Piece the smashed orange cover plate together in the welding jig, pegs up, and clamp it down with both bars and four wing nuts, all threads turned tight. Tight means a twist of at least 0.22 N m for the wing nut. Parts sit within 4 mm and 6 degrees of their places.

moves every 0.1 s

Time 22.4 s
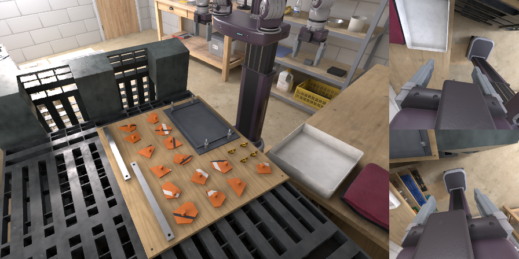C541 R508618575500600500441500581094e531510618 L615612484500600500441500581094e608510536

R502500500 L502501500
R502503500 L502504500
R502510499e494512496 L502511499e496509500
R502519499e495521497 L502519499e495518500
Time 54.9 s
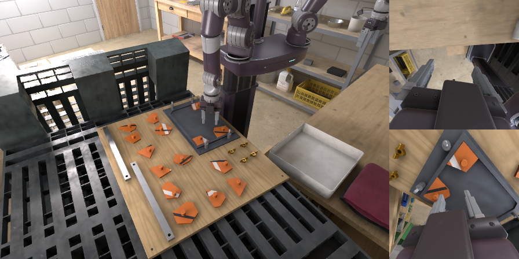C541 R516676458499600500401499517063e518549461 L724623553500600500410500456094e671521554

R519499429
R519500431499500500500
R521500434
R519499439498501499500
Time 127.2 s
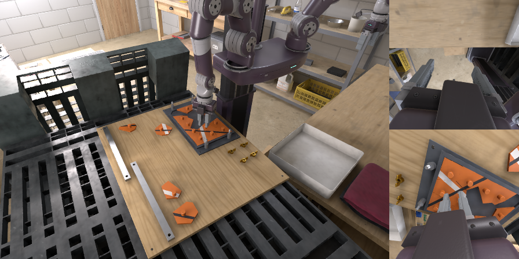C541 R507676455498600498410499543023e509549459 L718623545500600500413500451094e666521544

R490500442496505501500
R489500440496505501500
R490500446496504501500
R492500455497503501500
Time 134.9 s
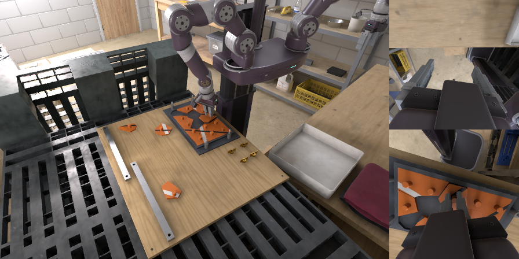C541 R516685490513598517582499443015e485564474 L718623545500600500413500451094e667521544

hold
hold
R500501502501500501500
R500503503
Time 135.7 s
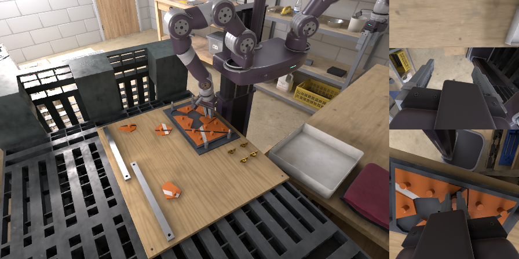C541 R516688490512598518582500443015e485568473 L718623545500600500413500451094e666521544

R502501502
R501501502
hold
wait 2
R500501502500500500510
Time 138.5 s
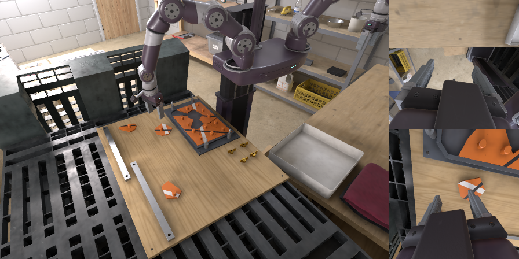C541 R446676479504600506578500437066e477558483 L718623545500600500413500451094e667521544

R438500489496501503500
R444500490497502503500
R454501492497502503500
R466501495497501503500
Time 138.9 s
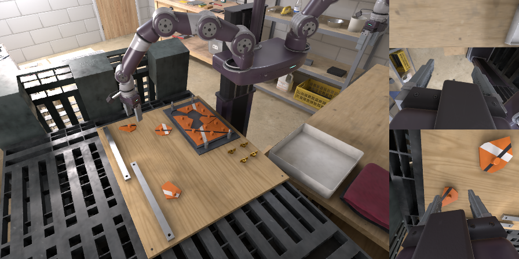C541 R422676475502600502576500435066e471570483 L718623545500600500413500451094e667521544

R478500497
R488500499
R495500500
hold
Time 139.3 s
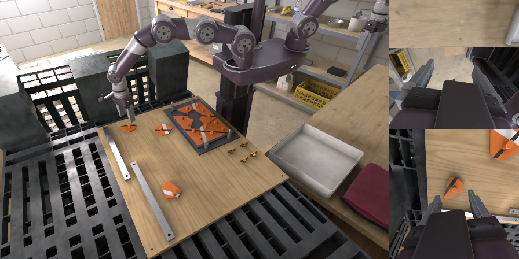C541 R415676474500600501576500435066e470575483 L718623545500600500413500451094e667521544

hold
hold
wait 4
R502500501
hold
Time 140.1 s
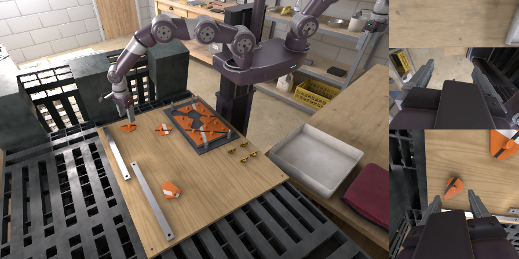C541 R415676474500600500576501435066e470575483 L718623545500600500413500451094e667521544

hold
hold
R501511502500500501464
R501523503
R501526502
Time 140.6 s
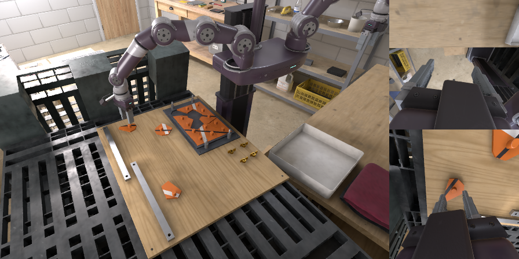C541 R416679474499600501576501435041e469579483 L718623545500600500413500451094e667521544

R501522502
R501518502
R502515502
R502509502
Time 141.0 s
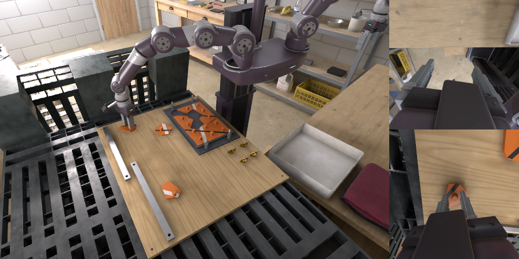C541 R415689474499600501576501435030e468586483 L718623545500600500413500451094e667521544

hold
hold
R501499501500500500470
hold
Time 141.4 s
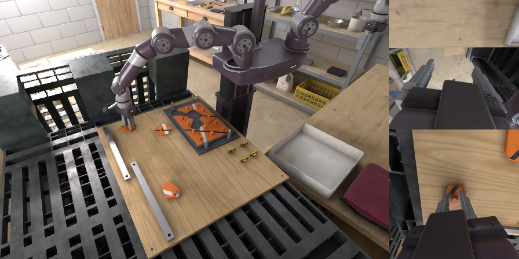C541 R416690475499600501576501435020e468586483 L718623545500600500413500451094e667521544

hold
hold
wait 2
R501495502499499500500
R503490503499497500500
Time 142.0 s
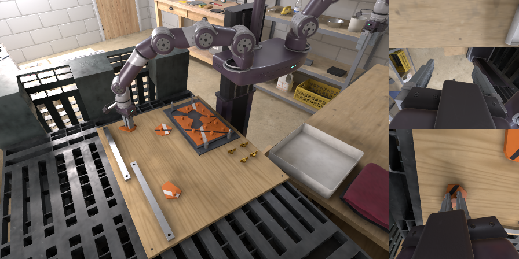C541 R416689474499600500576501435015e468586483 L718623545500600500413500451094e667521544

R507488505500491500500
R512490506500484500500
R518494509500476500500
R523498512500468500500
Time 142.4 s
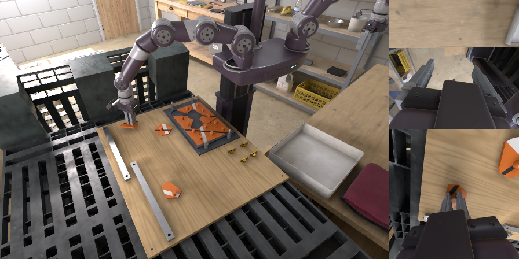C541 R420685476498600500589502454015e470578484 L718623545500600500413500451094e667521544

R529500515500459499500
R533500517501452499500
R536500518501448500500
R537500518500446499500
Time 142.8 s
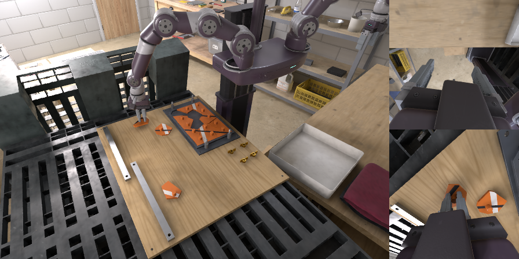C541 R433685482498600500598502519015e472569487 L718623545500600500413500451094e667521544

R537500518500446499500
R537500519500446499500
R537500519501446499500
R536501519501446500500
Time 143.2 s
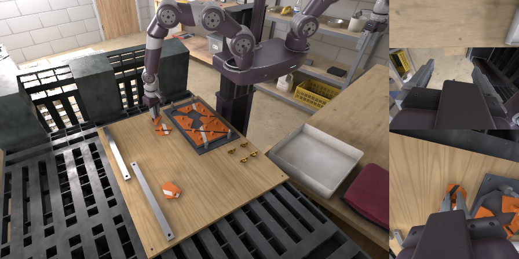C541 R449685489499600500555501584015e476563492 L718623545500600500413500451094e667521544

R537501518500446500500
R537500518500447499500e501494506 Le497498496
R534500517501450499500e500496505
R531501516501454499500e501499505
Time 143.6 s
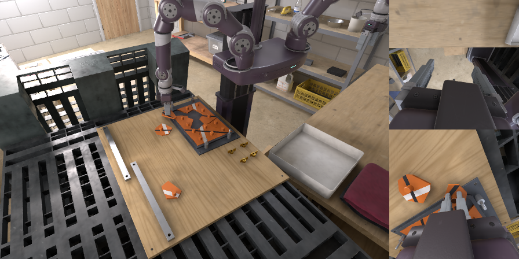C541 R464685496499600500482499598015e478560497 L718623545500600500413500451094e667521544

R526501513500461499500e498500504 Le496498497
R519500510499470499500e499500503
R511499508500480500500e502501499
R506500506500488500500
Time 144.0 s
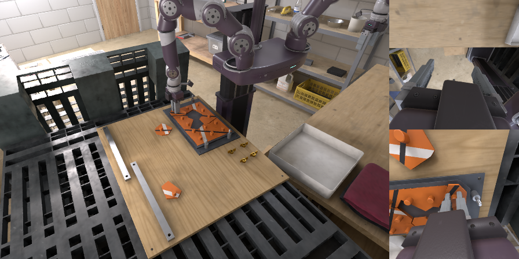C541 R473686499499600500440500580015e478559501 L718623545500600500413500451094e666521544

R503500503500494500500
hold
hold
hold
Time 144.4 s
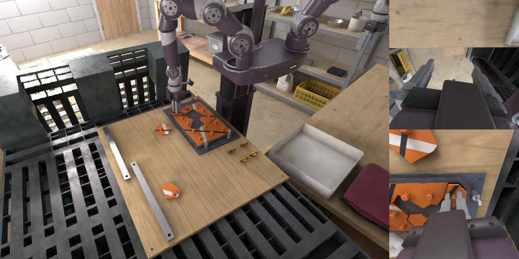C541 R474686500499600500436499577015e478559501 L718623545500600500413500451094e666521544

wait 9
R499501501
R499503501
R500503502
R500503502
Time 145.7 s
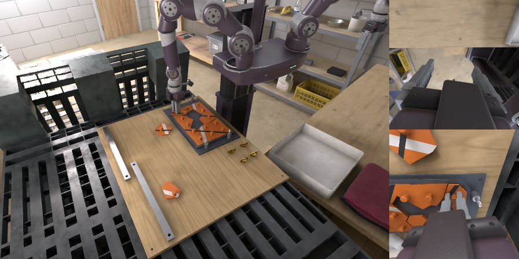C541 R473686500500600500436499577015e478560501 L718623545500600500413500451094e666521544

R500504501
R501505501
R500504501
R500503501
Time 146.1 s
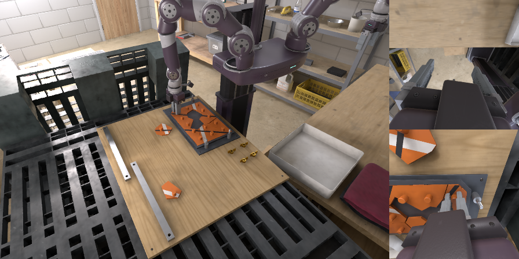C541 R473688500500600500436500577015e477561501 L718623545500600500413500451094e666521544

hold
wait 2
R500500502
R499501503
hold
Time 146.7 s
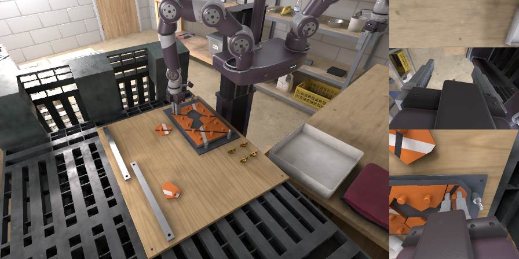C541 R473688500500600500436500577015e477562501 L718623545500600500413500451094e666521544

hold
hold
R499500502500500500510
R499500502500500500508
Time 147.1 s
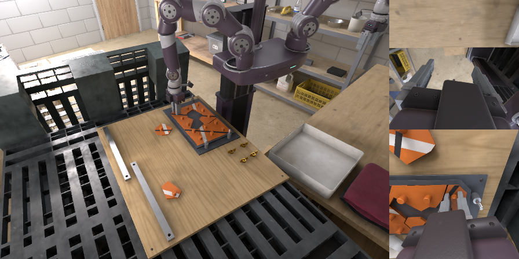C541 R473688500500600500436500577025e477562501 L718623545500600500413500451094e666521544

hold
hold
hold
hold
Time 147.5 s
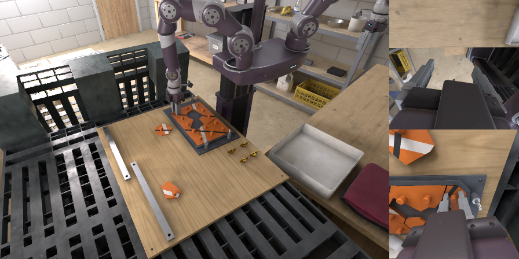C541 R473688500500600500436500577023e477562501 L718623545500600500413500451094e667521544

R501501501
hold
hold
R500491501
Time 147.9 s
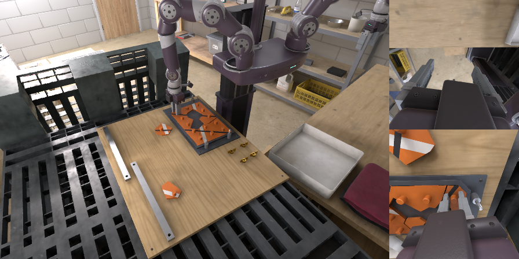C541 R473689500500600500436500577023e477562501 L718623545500600500413500451094e666521544

R500482500
R501475497
R502473491
R501480481
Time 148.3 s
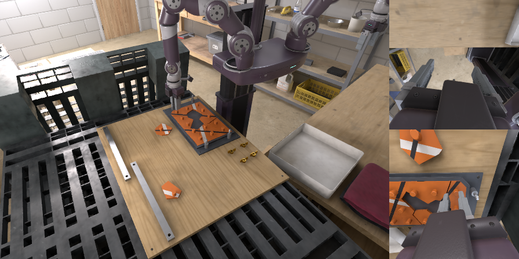C541 R473678497500600501436499577023e482553499 L718623545500600500413500451094e667521544

R501490472
R503497460e507499460 Le496497496
R503499450499500500500
R503500442
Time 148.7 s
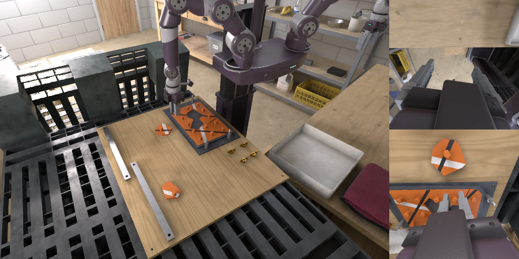C541 R473676482500600501436499577023e485550485 L718623545500600500413500451094e666521544

R503500438
R503500436
R503500435
R504500435
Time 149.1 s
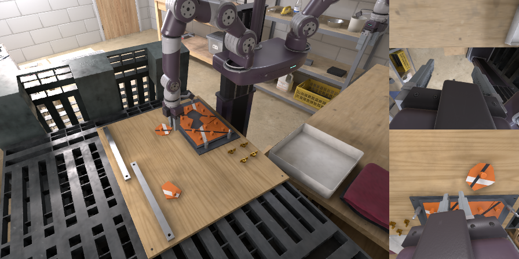C541 R474676451500600501436499577023e489551464 L718623545500600500413500451094e667521544

R503500435
R504500435
R504500434498500500540
R504500435498500500540
